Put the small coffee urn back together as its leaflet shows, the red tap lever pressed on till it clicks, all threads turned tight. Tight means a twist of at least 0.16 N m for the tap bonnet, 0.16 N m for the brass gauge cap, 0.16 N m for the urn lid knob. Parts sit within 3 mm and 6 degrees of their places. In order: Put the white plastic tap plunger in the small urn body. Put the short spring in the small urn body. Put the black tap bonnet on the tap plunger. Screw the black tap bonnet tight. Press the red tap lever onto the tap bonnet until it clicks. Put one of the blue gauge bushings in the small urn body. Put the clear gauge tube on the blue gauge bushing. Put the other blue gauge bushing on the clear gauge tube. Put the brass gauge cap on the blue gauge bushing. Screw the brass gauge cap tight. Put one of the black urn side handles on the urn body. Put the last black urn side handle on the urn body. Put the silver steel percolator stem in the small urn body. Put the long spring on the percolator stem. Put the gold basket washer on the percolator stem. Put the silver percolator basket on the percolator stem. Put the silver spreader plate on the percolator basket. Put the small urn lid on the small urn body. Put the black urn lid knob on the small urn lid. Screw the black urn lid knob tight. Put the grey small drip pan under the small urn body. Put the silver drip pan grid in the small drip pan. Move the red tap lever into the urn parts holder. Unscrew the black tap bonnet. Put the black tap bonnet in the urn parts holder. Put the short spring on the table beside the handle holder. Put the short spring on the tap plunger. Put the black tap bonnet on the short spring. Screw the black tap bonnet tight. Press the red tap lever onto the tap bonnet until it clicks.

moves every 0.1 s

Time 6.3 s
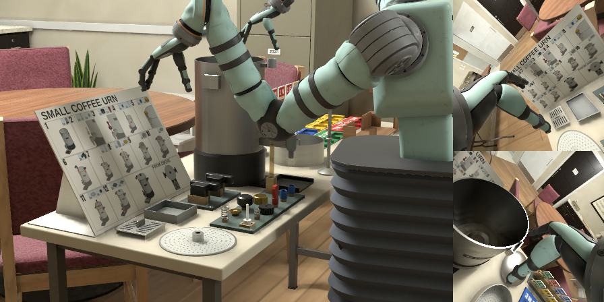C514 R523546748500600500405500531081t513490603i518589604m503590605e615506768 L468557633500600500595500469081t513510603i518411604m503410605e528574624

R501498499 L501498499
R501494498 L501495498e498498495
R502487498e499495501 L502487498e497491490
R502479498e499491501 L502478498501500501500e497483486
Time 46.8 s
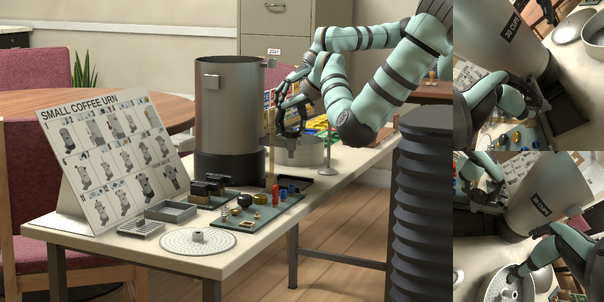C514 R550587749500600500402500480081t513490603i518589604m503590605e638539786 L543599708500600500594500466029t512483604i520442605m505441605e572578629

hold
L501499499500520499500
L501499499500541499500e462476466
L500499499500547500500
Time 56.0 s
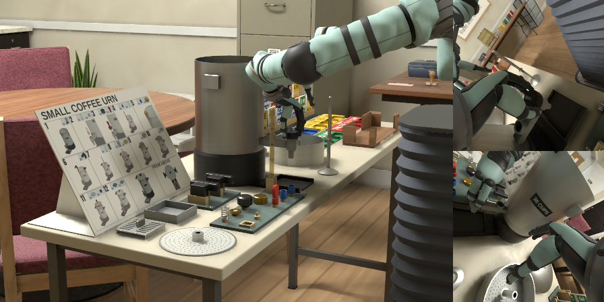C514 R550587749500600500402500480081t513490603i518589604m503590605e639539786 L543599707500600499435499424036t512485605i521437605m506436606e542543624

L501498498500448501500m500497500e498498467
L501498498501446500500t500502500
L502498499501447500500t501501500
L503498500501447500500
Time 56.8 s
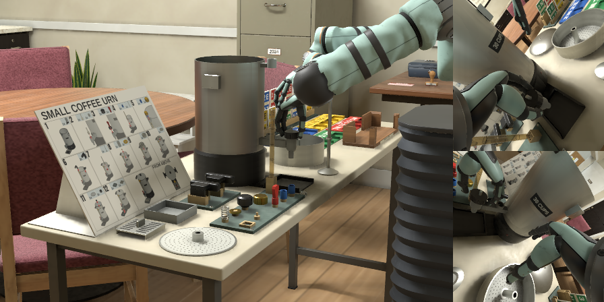C514 R550587749500600500402500480081t513490603i518589604m503590605e638539786 L543599707502600500580498441040t513487605i520434605m506434606e547553617

L501498500500445502500e528535540
L501498500500446502500t500497500i500503500m500504500
L501498500499446502500t500495500i500505500m500506500
L501498501499449502500t500495500i500505500e567539553
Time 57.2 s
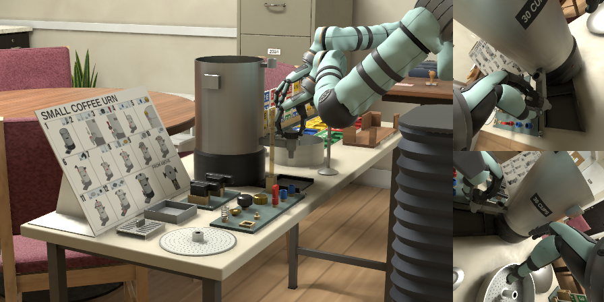C514 R550587749500600500402500480081t513490603i518589604m503590605e638539786 L543598708501600501598499519035t512485605i520438605m506438606e563569635

L502500500499468501500t501500500i500505500m500506500
L503502498498491501500t501501500i500505500m500501500e520509512
L501500498499520502500t501496500i500502500m500503499e475492480
L501500498500543501500t500489498i499504499m499506498
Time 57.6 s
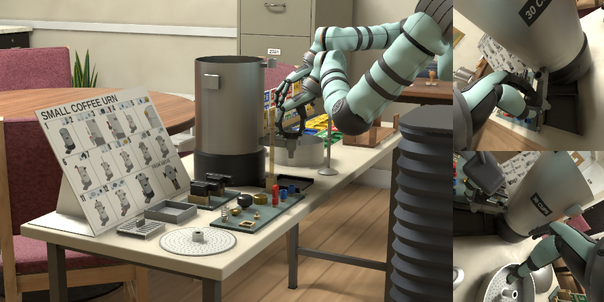C514 R550587749500600500402500480081t513490603i518589604m503590605e638539786 L543599708500600500599500515032t513483605i520440606m506438606e571574640

L501500497500553500500t501483496i499507498m499509497
L501499498499555499500t500484496i499508498m500509497
L501498498499555499500t499484496i499509498m500509497
L500498498500555499500
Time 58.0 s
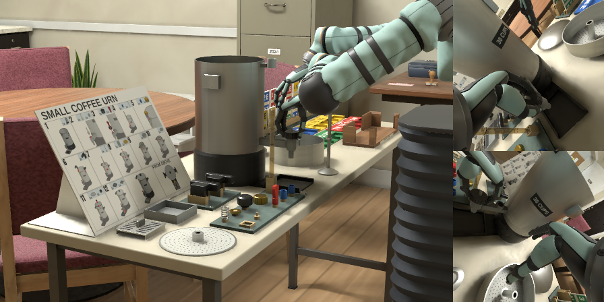C514 R550587749500600500402500480081t513490603i518589604m503590605e639539786 L543599707499600499577500437029t515481604i520440605m505439605e550558621

L501499498500556499500m500510497
L501499498500556498500
L500499498500555498500
L500499498501554499500
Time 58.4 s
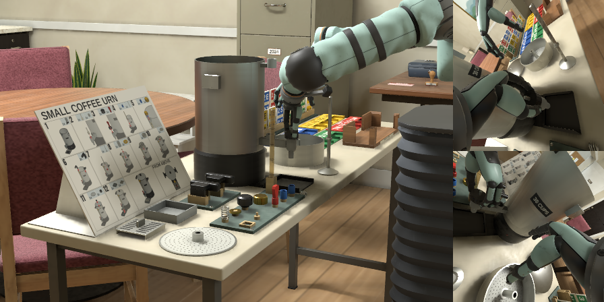C514 R550587749500600500402500480081t513490603i518589604m503590605e639539786 L544599707500600498504498400029t513481604i520440605m505439605e542545612

L499499498501554499500
L499498499500554499500
L500498499500555499500
L500498500501552499500t499488498i500507499m500508498
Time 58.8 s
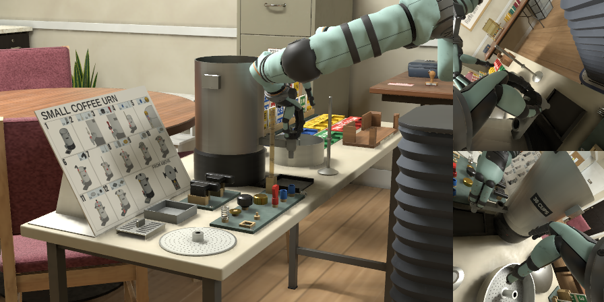C514 R550587749500600500402500480081t513490603i518589604m503590605e638539786 L543599707499600499429499429029t514481604i520440605m505439605e541541621

L500497500501532499500t500496499i500502499m500503499
Lt500500499i500499500m500499500
Lt500501500i499498500m500498500
L501497499500495500500t499501500i499498500m500498500
